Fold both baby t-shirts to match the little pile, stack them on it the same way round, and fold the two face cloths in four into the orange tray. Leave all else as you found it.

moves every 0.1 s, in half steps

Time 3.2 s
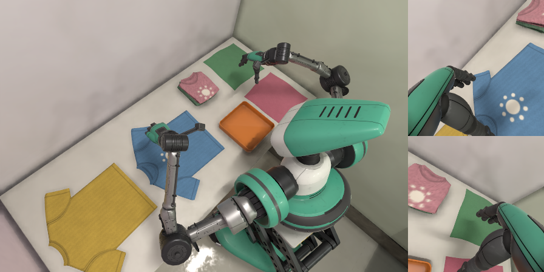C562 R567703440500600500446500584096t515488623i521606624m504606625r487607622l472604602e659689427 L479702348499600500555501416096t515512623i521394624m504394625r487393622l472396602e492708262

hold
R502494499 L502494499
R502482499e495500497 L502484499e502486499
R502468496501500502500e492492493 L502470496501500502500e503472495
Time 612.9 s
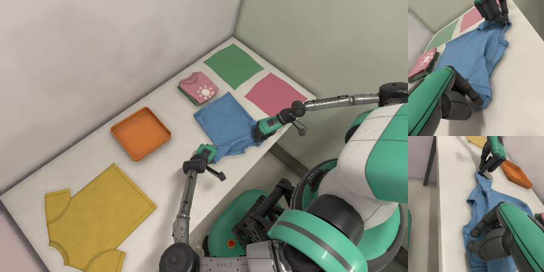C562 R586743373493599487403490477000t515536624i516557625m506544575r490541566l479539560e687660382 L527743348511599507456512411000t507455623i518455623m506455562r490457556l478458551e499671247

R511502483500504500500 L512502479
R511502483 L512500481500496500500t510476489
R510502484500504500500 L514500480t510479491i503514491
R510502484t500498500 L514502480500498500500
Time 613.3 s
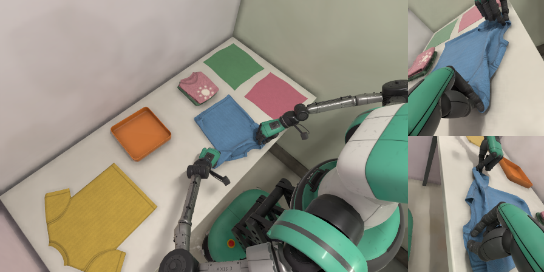C562 R588743370492599488403490480000t515537624i516557625m506544575r490541566l479539560e688657382 L529744344511599508458512410000t507447621i519464619m506453562r490457556l478458551e498670243

R510502484500502500500 L512502481497498500500
R508500489500502500500 L512502484t511477489
R507502490 L510502487i504516489
R503502494500502500500t500499500i500499500 L506502491
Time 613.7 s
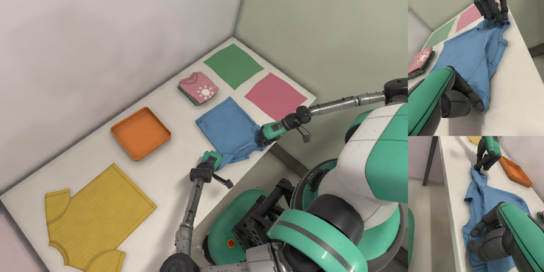C562 R590743368492599488402490481000t515536624i516557625m506544575r490541566l479539560e689655382 L532744341511599507459511410000t507447621i519464619m506453562r490457556l478458551e499670240

Rt501504499i501495498m500500498r500500499l500500498
Rt501506499i501493498m500500497r500500497 Li503514490
R500500500m500500497l501500497
R500500500t500504499m500500497r500500497 Li503514491
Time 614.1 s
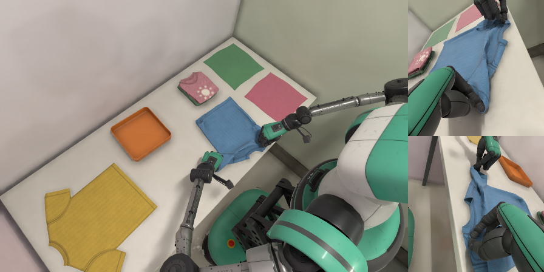C562 R590743368492599488402490481000t515539623i517554624m506544572r490541563l479539557e689655382 L532744341511599507459511410000t507447621i520465618m506453562r490457556l478458551e499670240

hold
R500492500t500502499i500498499m500500498l500500499
R500480500500504503500t500494500i499506500m500500501r500500501l500500501
R499468501500506506500t500487501i499513501m500499503r500500502l500500502 Li504516489
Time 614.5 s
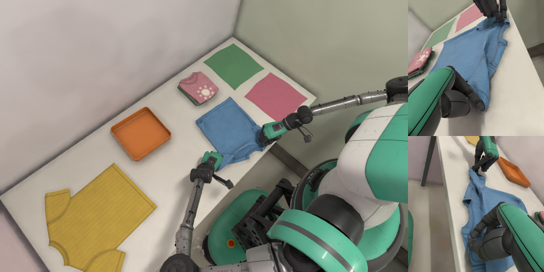C562 R590741368491599488402489483000t515537623i516555624m506544571r490540562l479539557e689653383 L532744341511599507459511410000t507447621i519464620m506453562r490457556l478458551e499670240

R496462501499508507500t500486501i499515501m500499504
R492460506497512506500i499511501m500500502r500500502l500500502
R485462510496518504500t500495500m500500502r500500502
R475464517494520503500m500500501 Li503514491
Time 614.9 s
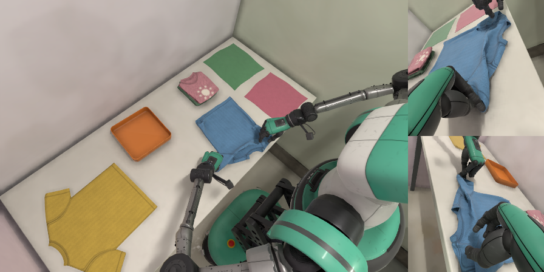C562 R587733369486598487401485493016t515525624i515569625m506543574r491540565l479539559e689645384 L532744341511599507459511410000t507447621i520465619m506453562r490457556l478458551e499670240

R465466525493522504500
R458468532493522504500
R453472538494522503500 Li504516489
R448476539494522503500
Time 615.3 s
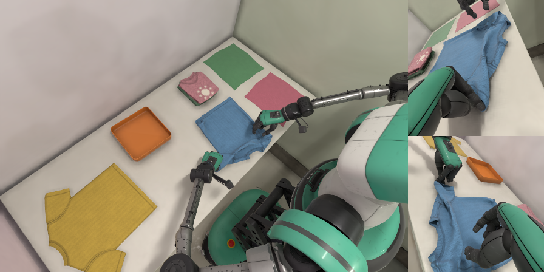C562 R578727376482597485402483509017t515524624i515569625m506543574r491540565l479539559e688649384 L532744341511599507459511410000t507447621i520465619m506453562r490457556l478458551e499670240

R446480539494522503500
R447486535493522502500 Li503514490
R450492532493522502500
R451496528494524500500
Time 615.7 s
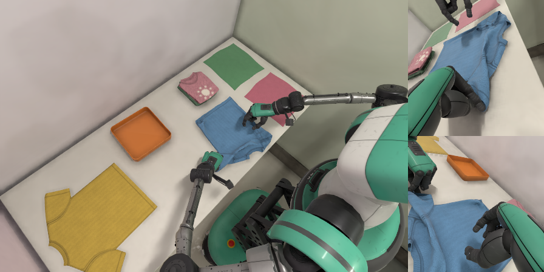C562 R567725382479596483405483525017t515524624i515569625m506543574r491540565l479539559e684664383 L532744341511599507459510410000t507447621i520466618m506453562r490457556l478458551e499670240

R450498524494524500500 Li503513491
R447500521494524497500
R444502518494524497500
R442504514494524497500
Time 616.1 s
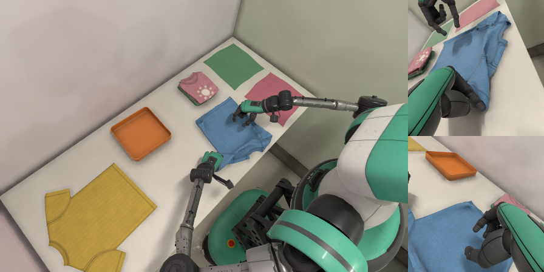C562 R556725386477596482410487542017t515524624i515569625m506543574r491540565l479539559e675678380 L532744341511599506459510410000t507447621i520466618m506453562r490457556l478458551e499670240

R441504510493524496500
R441504510493524496500
R439504511494524497500
R439506508493524499500
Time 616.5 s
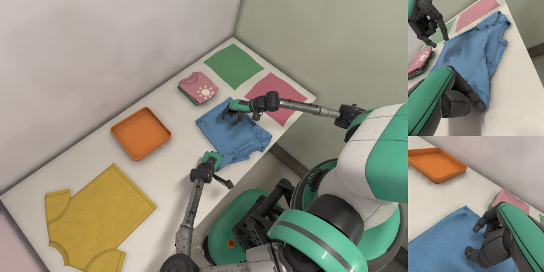C562 R544726388477595481418492557017t515524624i515569625m506543574r491540565l479539559e662689377 L532744341511599506459510410000t507447621i520466618m506453562r490457556l478458551e499670240

R439504508493524499500
R442506508494524497500
R444508507494522497500
R446512507494518497500
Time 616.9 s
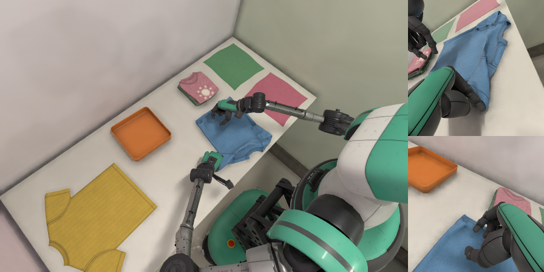C562 R531727389476595480428497570017t515524624i515569625m506543574r491540565l479539559e647695374 L532744341511599506459510410000t507446621i520466618m506453562r490457556l478458551e499670240

R448518505494514500500
R452524504496512501500
R456526502496512501500
R465524502497510500500
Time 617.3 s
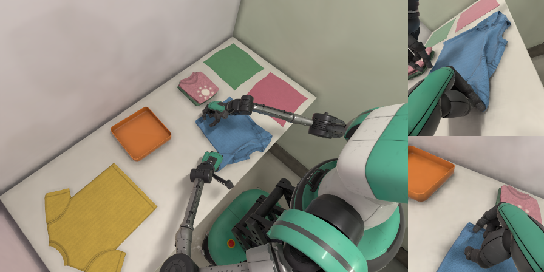C562 R522732390474594478434500575017t515524624i515569625m506543574r491540565l479539559e636698371 L532744341511599506459510410000t507446621i520466618m506453562r490457556l478458551e499670240

R473520502497506500500
R483514500499504501500
R493506502
hold
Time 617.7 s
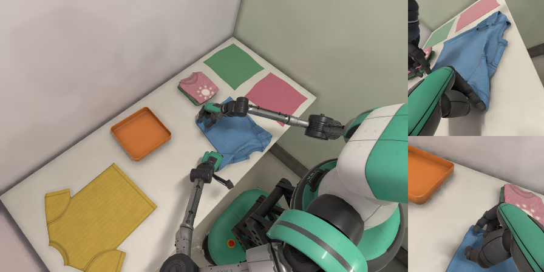C562 R519734390473594478436500577017t515524624i515569625m506543574r491540565l479539559e632698370 L532744341511599507459511410000t507446621i520466618m506453562r490457556l478458551e499670240

hold
L500500500
L500496500500498500500t510483492i502508494m500501501r500500501l500500501
L500494500t508502500i498490503m500503505r500501502l500500503
L500488500500496500500t505520503i495469508m500504509r500502506l501502506
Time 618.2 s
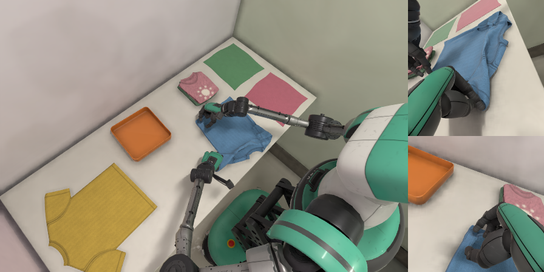C562 R519734390473594478436500577017t515524624i515569625m506543574r491540565l479539559e632698370 L532744341511599506460510409000t508447620i519463619m506454564r490458557l478459553e499670240

L499484499t504526504i495467507m500502508r500502508l501502507
L499480499499496501500t505526504i496469506m500501504r500501507
L499480499499494501500t507532505i496466506m500500502l501501503
L500480500499494501500t506515502i499488501m500501504r500500502l500500501
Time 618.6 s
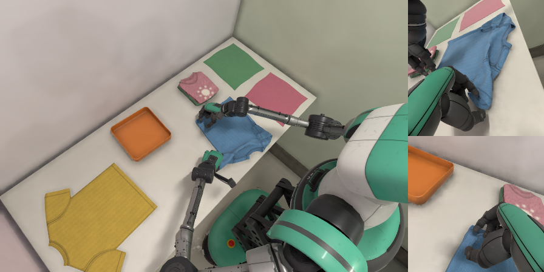C562 R519734390473594478436500577017t515524624i515569625m506543574r491540565l479539559e632698370 L531740341510599506463510408019t514476624i515428625m506456571r490460565l479461559e498668239

L500482500500494500500t503504500i500499500
L500484500500494500500t501498500i500504500m500500502
L500486500497492500500m500500501
L500488500496488501500
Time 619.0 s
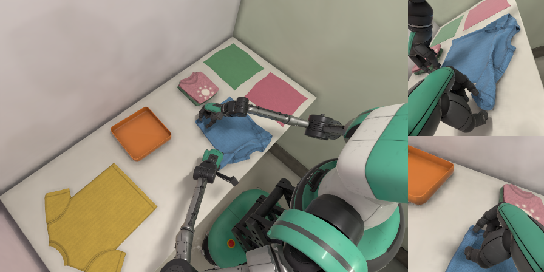C562 R519734390473594478436500577017t515524624i515569625m506543574r491540565l479539559e632698370 L531737341510599505468508406018t516477624i515430625m506457574r490460566l478461559e498667237

L501490501497484500500
L503490500497482500500
L501490501496482499500
L503490503494482500500
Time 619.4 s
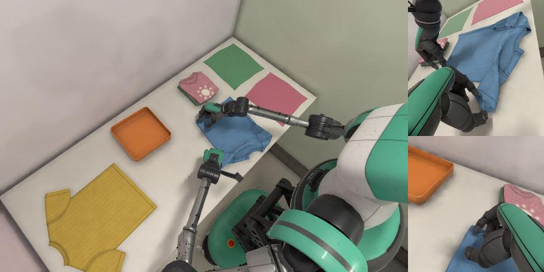C562 R519734390473594478436500577017t515524624i515569625m506543574r491540565l479539559e632698370 L531735341509599504480506402018t516476624i515430625m506457574r490460566l478461559e498668237

L503492503494484500500
L504490504497484500500
L501490504497482500500
L504494504496482501500
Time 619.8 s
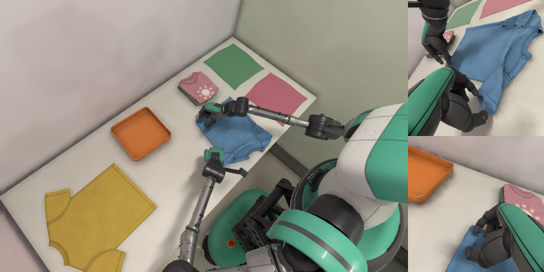C562 R519734390473594478436500577017t515524624i515569625m506543574r491540565l479539559e632698370 L532733341509600503492503400018t516476624i515430625m506457574r490460566l478461559e499669237

L503494506496482501500
L503494506497484500500
L501496504497486500500
L503498503497488500500
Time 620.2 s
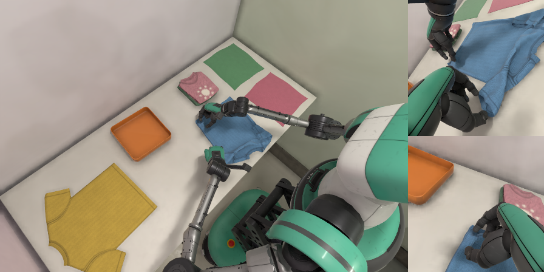C562 R519734390473594478436500577017t515524624i515569625m506543574r491540565l479539559e632698370 L532732342509600501503501400018t516476624i515430625m506457574r490460566l478461559e500671238

L503498503497490500500
hold
hold
L500500500
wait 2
R499502499501502499500 L503502503500498500500
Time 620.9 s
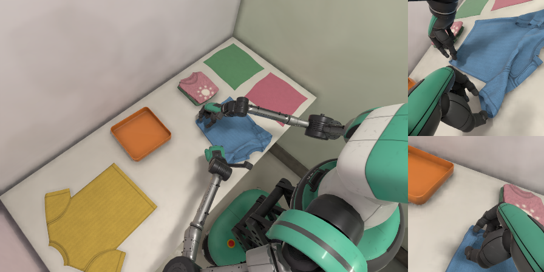C562 R519734390473594478436500577017t515524624i515569625m506543574r491540565l479539559e632698370 L533732343509600501507500400018t516476624i515430625m506457574r490460566l478461559e500672239

R497504497501504499500 L506506508501494501500
R496508496500508500500 L509510511501490501500
R496510499500510500500 L509512511500488503500
R497514497500510500500 L507516510499486501500
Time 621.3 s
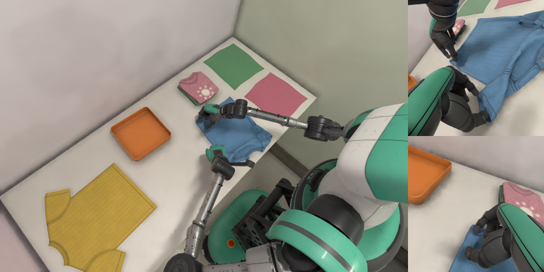C562 R518736390473594480440500580017t515524624i515569625m506543574r491540565l479539559e631699368 L534734345508600501513500401018t516476624i515430625m506457574r490460566l478461559e501675241

R497514497500510500500 L507520510499486501500e507514515
R499518499500508500500 L504522504
R500516500 L503522503501496501500
R500518500501502499500 L500522500501498501500
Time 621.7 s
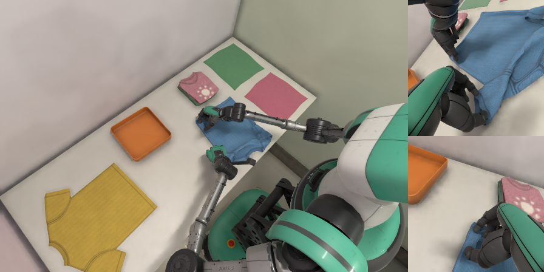C562 R518739389472594481444500583017t515524624i515569625m506543574r491540565l479539559e630700366 L535738346507600502519500402018t516476624i515430625m506457574r490460566l478461559e503678243

R500516500 L500520500
R500514500 L500516500
R500510500 L501512499
Lt500498500i501503500
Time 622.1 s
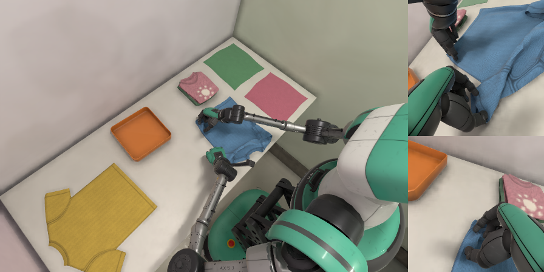C562 R517742389472594482445500583017t515524624i515569625m506543574r491540565l479539559e630701365 L535742346507600502520500402018t516476624i515430625m506457574r490460566l478461559e504679243

L500502500t500493499i501508499m500500497r500500498l501500498
Lt500492498i501509498r500500497
Lt500494499i500506499m500500497l501500497
Lt500498500i500502500m500500497r500500497
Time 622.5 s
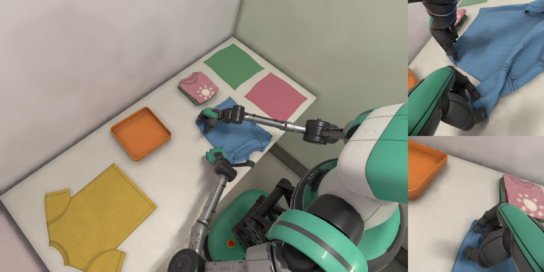C562 R517742389472594482445500583017t515524624i515569625m506543574r491540565l479539559e630701365 L535742346507600502520500402007t516469623i516438624m506457571r490460563l479461557e504679243

Lt499502501i499498501m500500497r500500497l500500498
R500502500 L500502500r500499498l500499498
R499506499 L500504500m500499500r500499500l500499500
R499508499 L500504500m500500501l500500501
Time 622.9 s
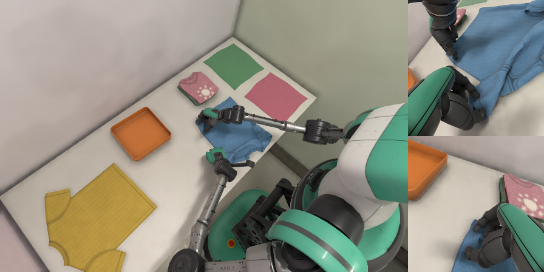C562 R517743389472594482445500583017t515524624i515569625m506543574r491540565l479539559e630701365 L535743346507600502520500402009t515471624i515437625m507457569r490459561l479460555e504680243

R499508499 L500504500m500500502r500500502l500501502
R499508499 L501504499m500500502r500500502
L501506499m500500502l501500502
L500506500m500500502r500500502
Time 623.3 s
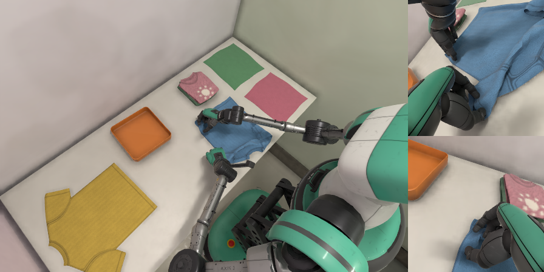C562 R517743389472594482445500583017t515524624i515569625m506543574r491540565l479539559e629701365 L535743346507600502520501402009t515471624i515436625m507457571r490459563l479461557e504680243

R501508499t500500501
L500506500
Ri499501500
R500510500 Lm500500501
Rt499498500 Li500499500
hold
Ll500501501
hold
Rt499498500
Rt499502500i500498500 Lt501498500i500502500
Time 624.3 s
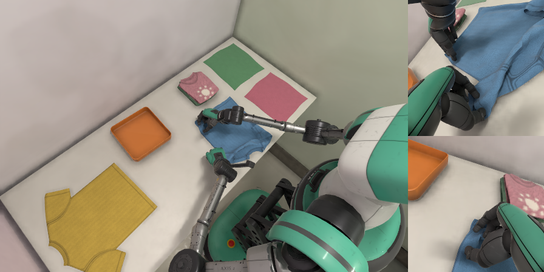C562 R517743389472594482445500583017t515525624i515569625m506543574r491540565l479539559e629701365 L535743346507600502520501402009t514471624i515436625m507457573r490459565l479461559e504680244

Rt499504500i500496500 Lt501489498i501511498m500499499r500500499l500499499
Rt500504500i500496500 Lt502479493i503521493m500500497r500500497l500500497
Rt499504500i500495500 Lt503472489i505526488l501500497
Rt499504500i500495500 Li504520490m500500497r500500497l501499497
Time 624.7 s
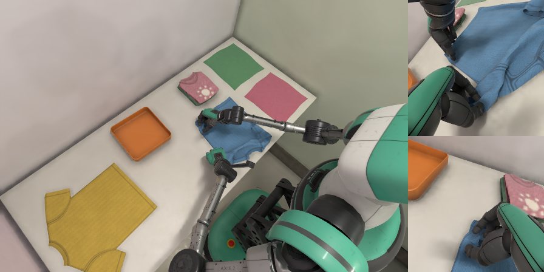C562 R517743389472594482445500583011t516528624i515565625m506543574r491540565l479539559e629701365 L535744346507600502520501402000t516461622i517446623m507457570r490459562l479461556e504680244

R501508499t499504500i500495500 Lt503479491m500500497r500500497l501499498
Rt499504500i500495500 L499504501t503479491i504520490m500500497l500500498
Rt499505500i501495500 Lt503478490i504521489m500500497r500500497l500500498
Rt499505500i501495500 L500506500t503478490i504522489m500500497l500500498
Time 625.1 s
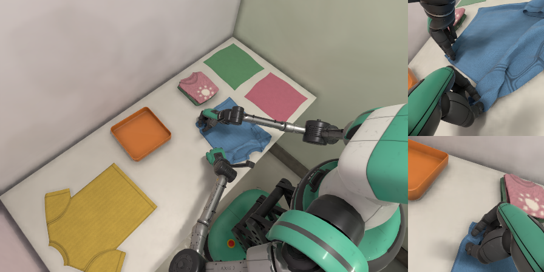C562 R517743389472594482445500583005t516531625i516559626m506543574r491540565l479539559e629701365 L535744346507600502520501402000t516460622i517446623m507456567r490459559l479460554e504680244

R501510501t499505500i501495500 Lm500500497r500499497l500499498
Rt499506500i501495500 Lm500500497l500499498
Rt498506500i500495500 Lt503477490i504523489m500499498
Rt498507499i500494499 L500506500r499499499l500499499
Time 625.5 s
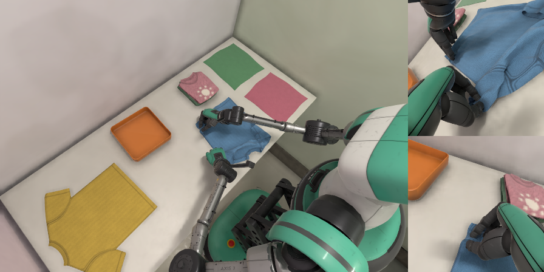C562 R517743389471594481445500583000t517536625i516554626m506543574r491540565l479539559e629701365 L535744346507600502520501402000t516460622i517446623m507456563r490459557l478459551e504680244

Ri500494499 Lm500499499
Rt498502499i501494498 Lt503476489i505524488r500498499
hold
Rt499510497i501493497 L499506499
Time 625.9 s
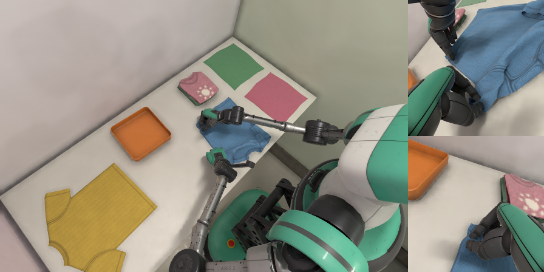C562 R517743389471594481445500583000t517536625i517552625m506543574r491540565l479539559e629701365 L535744346507600502520501402000t515460622i517446624m507455563r490457556l478458551e504680244

Rt500522492i503482492m500500497r499500498l500500498
R501508501t502532486i506472486r500500497 Lt503475489
Rt502534484i506469483m500500497l501500497
R500508500m500500497r500500497 Li505525487
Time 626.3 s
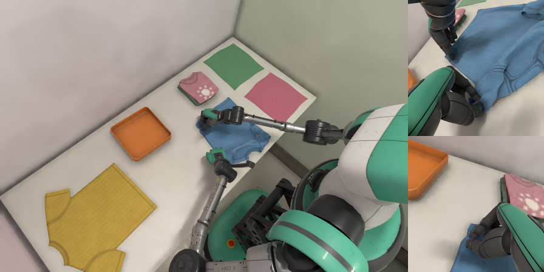C562 R517743389471594481445500583000t517537625i517551625m506543571r490540563l479539557e629701365 L535744346507600502520501402000t515460623i516446624m507455563r490457556l478458551e504680243

R500510500m500500497r500500497l501501498 Lt503475488
Rm500500497l500500498
Rm500500497r500500497l500500498 Li505526487
Rm500500497l500500498
Rm500500497r500501497l500501498
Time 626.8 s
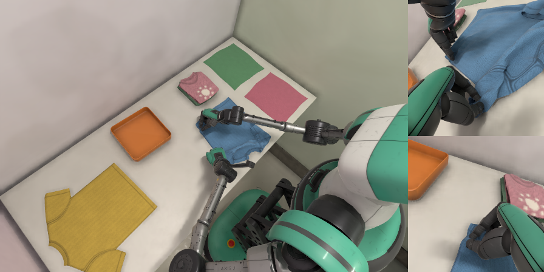C562 R517743389471594482445500583000t517537625i517551625m506543567r490540559l479540554e629701365 L535743346507600502520501402000t515460623i517446624m507455563r490457556l478458551e504680244

Rm500500497l500501498 L499506499t503474488
R501508501l500501498 Li505526486
Rm500501498r499501499
R501510501r499501499l500501499
Rm500501499
Rr500501499
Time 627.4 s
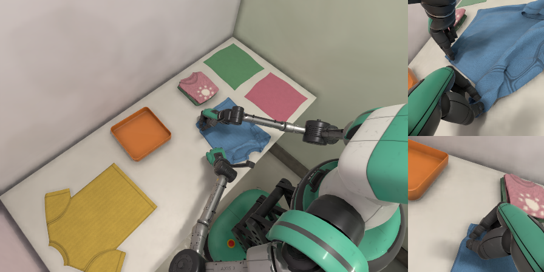C562 R517743389471594481445500583000t517537625i517551625m506545563r490542556l478542551e629701365 L535743346507600502520501402000t515460623i517446624m507455563r490457556l478458551e504680243

hold
Rr500501499
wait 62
R501506501 L500500500
R501500501499500501500 L501492501
R503494503 L503482503499500501500
R504488501497500503500 L504472504499500501500
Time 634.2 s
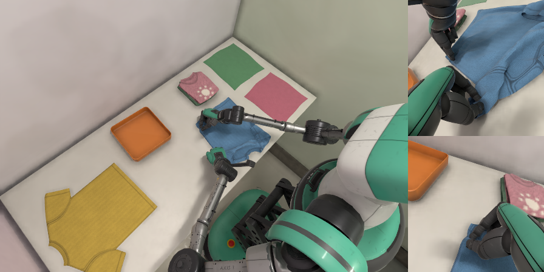C562 R517743389471594481445500583000t517537625i517551625m506545563r490543556l478542551e630701365 L535742346506600502520500402000t515460623i517446624m507455563r490457556l478458551e504680244

R506482503497500503500 L507468507497500503500
R506480503497500503500 L509468508
R507482504497500506500 L512468511497498503500
R509484506496500507500 L514468511499496504500
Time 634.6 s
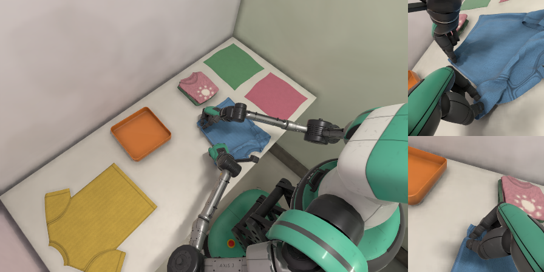C562 R518739390469593479445500583000t517537625i517551625m506545563r490543556l478542551e632701365 L537736348505600500520499402000t515460623i517446624m507455563r490457556l478458551e503679246

R511486508496500507500 L520468514499496504500
R511486508494500506500 L521472515499498504500
R511488508496500507500 L524474518499498504500
R513490510496500507500 L524478518500498506500
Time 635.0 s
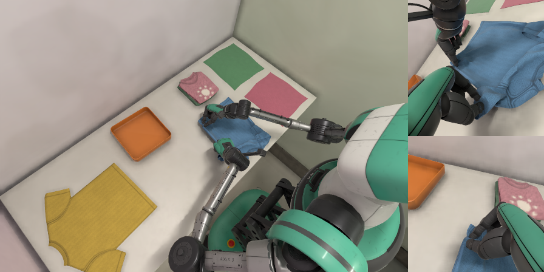C562 R520736391464590476445500583000t517537625i517551625m506545563r490543556l478542551e635701366 L541730351502600499523499403000t515460623i517446624m507455563r490457556l478458551e504680252

R514492511497500506500 L526482519500496506500
R514492511496500504500 L526486519499496504500
R516494512496500504500 L527488521499496504500
R516496512 L529490522499496504500e512504542
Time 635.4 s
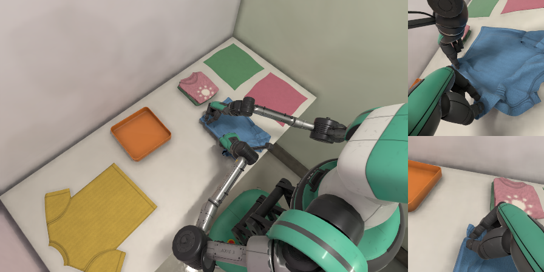C562 R523735394461588474445501583000t517537625i517551625m506545563r490543556l478542551e639700367 L546726355499600499525499403000t515460623i517446624m507455563r490457556l478458551e506682260

R517496511499500504500 L529490522499496504500
R517496511497500506500 L527490524499496504500
R516498512497500506500 L530494524499498504500
R514498511496500504500 L530498524499498504500
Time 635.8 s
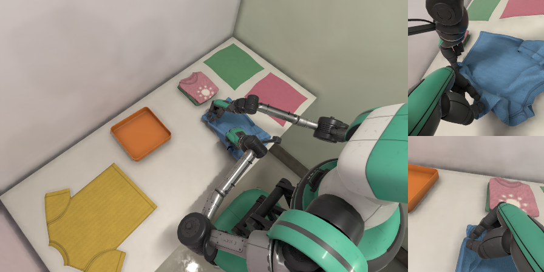C562 R526734396458586472445500583000t517537625i517551625m506545563r490543556l478542551e643700368 L551725360496600498528499404000t515460623i517446624m507455563r490457556l478458551e510683269

R514500511497500503500 L529500522499496504500
R513500510499500504500 L527502521500496506500
R513502510499500504500 L529506522
R513504510497500503500 L527510521500498503500
